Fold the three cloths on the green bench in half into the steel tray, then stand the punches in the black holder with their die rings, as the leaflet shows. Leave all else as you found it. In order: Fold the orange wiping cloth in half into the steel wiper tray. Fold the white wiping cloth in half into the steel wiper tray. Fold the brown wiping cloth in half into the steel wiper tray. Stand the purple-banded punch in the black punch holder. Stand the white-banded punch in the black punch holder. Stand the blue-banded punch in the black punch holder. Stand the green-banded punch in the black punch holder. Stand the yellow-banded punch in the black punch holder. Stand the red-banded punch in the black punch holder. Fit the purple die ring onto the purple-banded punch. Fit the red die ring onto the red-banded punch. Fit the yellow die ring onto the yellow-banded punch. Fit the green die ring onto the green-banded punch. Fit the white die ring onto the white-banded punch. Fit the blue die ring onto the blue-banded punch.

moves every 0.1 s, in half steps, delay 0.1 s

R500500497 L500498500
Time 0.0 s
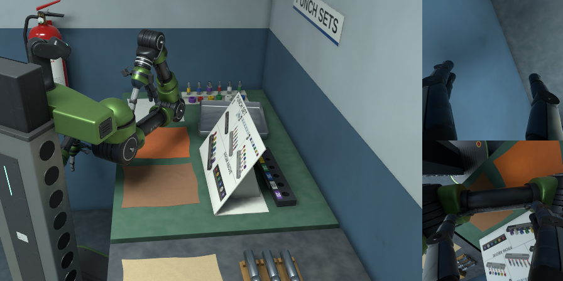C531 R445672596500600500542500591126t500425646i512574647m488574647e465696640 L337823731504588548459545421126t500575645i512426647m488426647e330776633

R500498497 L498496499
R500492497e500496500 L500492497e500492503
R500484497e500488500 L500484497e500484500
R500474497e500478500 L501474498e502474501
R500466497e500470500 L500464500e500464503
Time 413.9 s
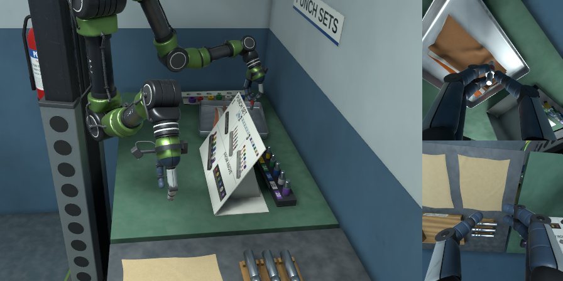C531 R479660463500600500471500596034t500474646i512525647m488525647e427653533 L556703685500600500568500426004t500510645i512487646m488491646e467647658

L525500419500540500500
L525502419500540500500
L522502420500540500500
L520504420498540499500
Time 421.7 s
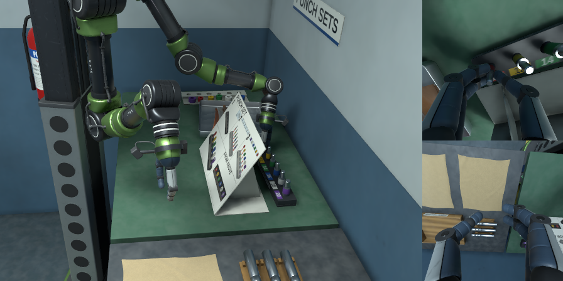C531 R479660463500600500471500596034t500474646i512525647m488525647e427653533 L563722620503600503471503404005t500511645i512487646m488490646e483641640

Lt500503499i500497499m500497499
Lt500504500i500496500m500496500
Lt500513500i500488500m500486500
Lm500487501
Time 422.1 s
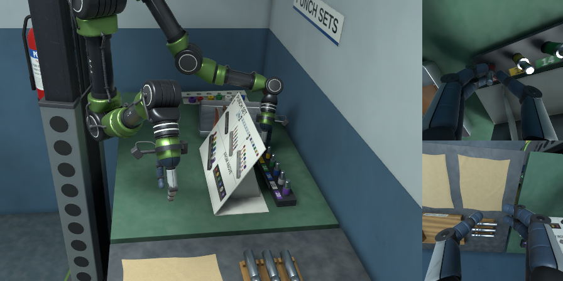C531 R479660463500600500471500596034t500474646i512525647m488525647e427653533 L563723621503600503471503404013t500515645i512483646m488486646e483641640

Li500494500m500492501
Li500499500
Li500501500
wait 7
L498492499
L498486499
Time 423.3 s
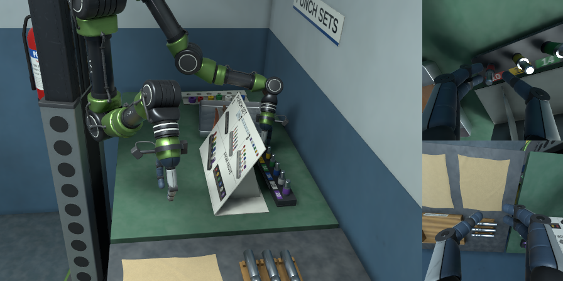C531 R479660463500600500471500596034t500474646i512525647m488525647e427653533 L563723620503600503471503404032t500525645i512475646m488476647e483641640

L497478501
L497474501
L497470501
L497468501
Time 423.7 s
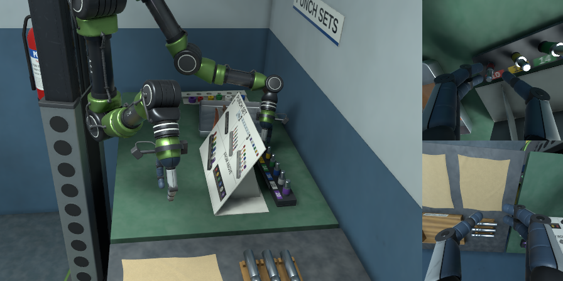C531 R479660463500600500471500596034t500474646i512525647m488525647e427653533 L563720620503600503471503404032t500525645i512475646m488476647e482642640

L500466500
L497466501
L499466502
L497468501
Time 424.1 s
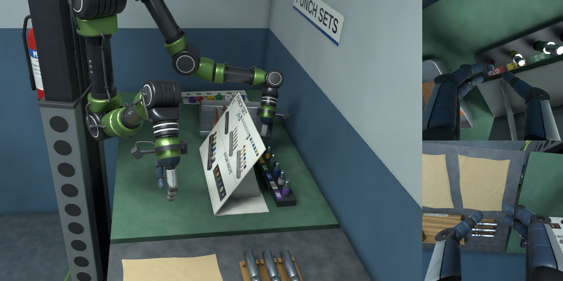C531 R479660463500600500471500596034t500474646i512525647m488525647e427653533 L563715620503600503471503404032t500525645i512475646m488476647e481642640

L497472501
L498478499
L497484501
hold
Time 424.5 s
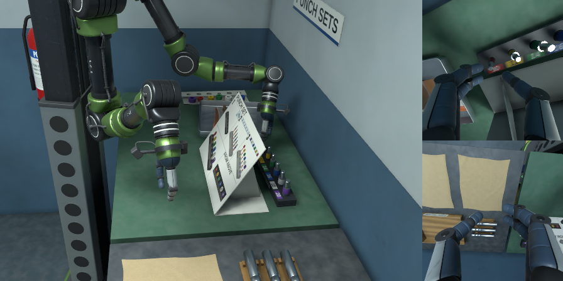C531 R479660463500600500471500596034t500474646i512525647m488525647e427653533 L563710620503600503471503404032t500525645i512475646m488476647e480643640

hold
hold
hold
L503496513498494499500t500504500i500496500m500495500
L506492528498488499500
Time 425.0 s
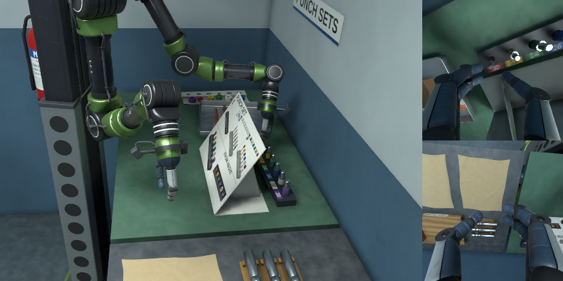C531 R479660463500600500471500596034t500474646i512525647m488525647e427653533 L563709620503600503471503404032t500525645i512475646m488476647e480643640

L508488542498484499500m500496500
L508486551499480502500
L506484555499478502500
L505484561497476501500
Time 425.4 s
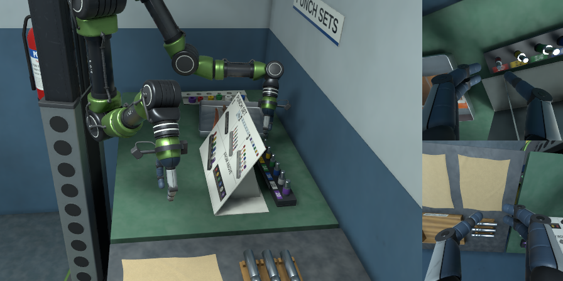C531 R479660463500600500471500596034t500474646i512525647m488525647e427653533 L564708626503600502479503402040t500529645i512472646m488472647e480643642

L502484564497474501500
L497486568497472501500
L495486569499470502500
L491490572499468502500
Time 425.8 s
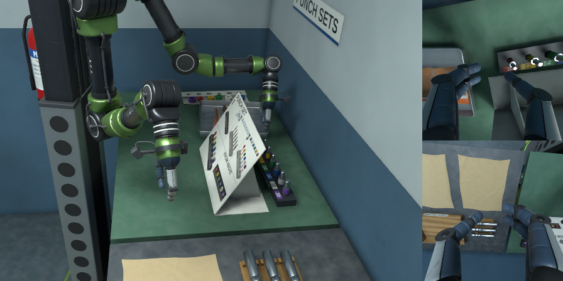C531 R479660463500600500471500596034t500474646i512525647m488525647e427653533 L565706636502600501493501400041t500529645i512472646m488471647e479643645

L486494573499470502500
L479498577499472502500
L469500579499474502500
L461500581500474500500
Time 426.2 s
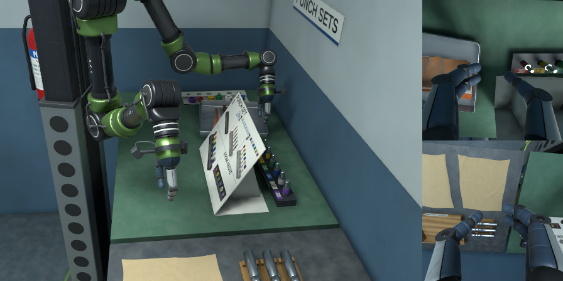C531 R479660463500600500471500596034t500474646i512525647m488525647e427653533 L563705647500600500510500400041t500529645i512472646m488471647e476645649

L450502587500474500500
L441504591500472500500
L433504594500472500500
L426504595500472500500
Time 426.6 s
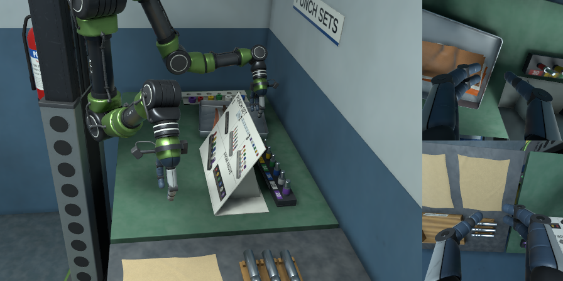C531 R479660463500600500471500596034t500474646i512525647m488525647e427653533 L556705661500600500525500403041t500529645i512472646m488471647e469647652

L418504596502474501500
L416504596502472501500
L416504596502472501500
L416504596502472501500
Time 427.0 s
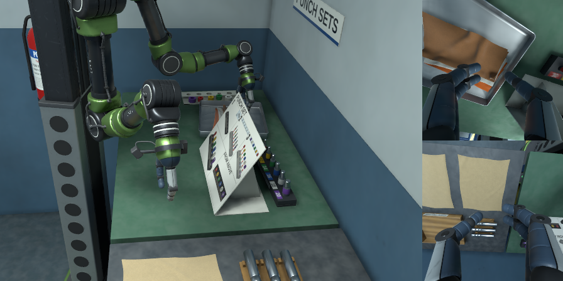C531 R479660463500600500471500596034t500474646i512525647m488525647e427653533 L544706677500600500539500408041t500529645i512471646m488471647e460650654

L418502593502472501500
L418500591502472501500
L418498587500472500500
L419498585500472500500
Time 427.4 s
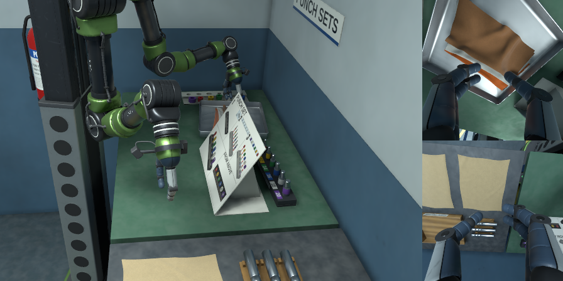C531 R479660463500600500471500596034t500474646i512525647m488525647e427653533 L531706692500600500553500415041t500529645i512471646m488471647e453651654

L418496584502472501500
L417496581502474501500
L418496579502474501500
L421494577502474501500
